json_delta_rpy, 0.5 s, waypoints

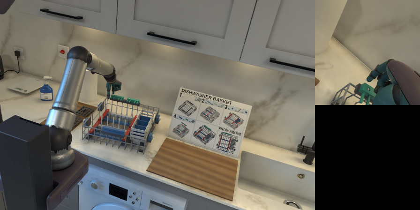R 731 111 134, 1 1 -100, 99 11 1, 41, tips 15 8 124, 15 84 126, 6 44 75, -10 40 66, -22 39 60. Base. Camera -634 -571 900, 85 23 -47, 33 -94 13

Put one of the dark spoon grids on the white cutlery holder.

{"arm": {"position": {"x": -60.0, "y": 84.8, "z": -15.7}, "rotation": {"roll": -0.4, "pitch": 0.3, "yaw": -3.0}, "grip": 0.27, "thumb": {"thumb_x": -0.1, "thumb_y": 7.5, "thumb_z": 0.1}, "index": {"index_x": 0.0, "index_y": -8.5, "index_z": -0.5}, "middle": {"middle_x": 0.0, "middle_y": -1.2, "middle_z": -0.2}, "ring": {"ring_x": 0.0, "ring_y": 0.0, "ring_z": 0.8}, "little": {"little_x": 1.2, "little_y": 0.0, "little_z": -0.2}}, "base": {"forward": 0.0, "left": -0.1, "turn_left": 0.0}}
